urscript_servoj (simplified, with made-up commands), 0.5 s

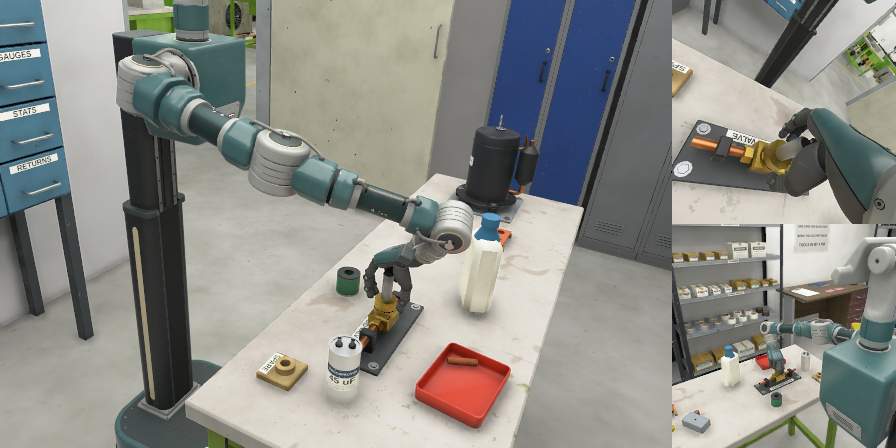R joints 77 10 -92 26 109 -108 -144, 593 -116 921, -1 0 -100, -95 31 1, 53, tips 15 13 124, 23 81 125, 6 81 126, -10 40 66, -21 39 60. Torso joints 764. Base. Camera 854 -996 1525, -36 82 -44, 90 43 7
servoj([1.3504, 0.1715, -1.6014, 0.4547, 1.9062, -1.8815, -2.5141])
rq_move(114)
set_thumb([0.015, 0.013, 0.124])
set_index([0.023, 0.081, 0.125])
set_middle([0.006, 0.081, 0.126])
set_ring([-0.010, 0.040, 0.066])
set_little([-0.021, 0.039, 0.060])
set_torso([0.764])
set_base([0.000, 0.000, 0.0000])

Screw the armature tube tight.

servoj([1.3529, 0.1605, -1.6082, 0.4393, 1.8963, -1.8910, -2.5295])
rq_move(115)
set_index([0.024, 0.081, 0.125])
set_ring([-0.010, 0.041, 0.065])
set_little([-0.021, 0.039, 0.059])
set_base([0.000, 0.000, 0.0001])
